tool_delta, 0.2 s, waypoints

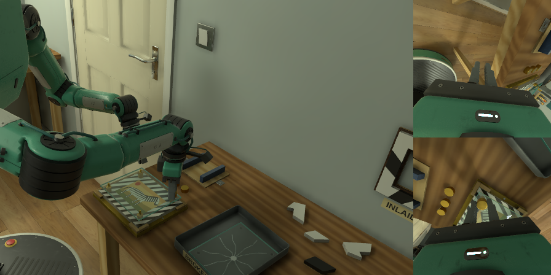R -35 667 836, 1 100 1, -6 1 -100, 24. L -164 750 1110, 36 86 -36, 61 -51 -60, 13. Base. Camera 1529, 5 49 87, 100 -10 0

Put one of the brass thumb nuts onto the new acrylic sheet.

R499499502500500608477 L500500500 B501501500
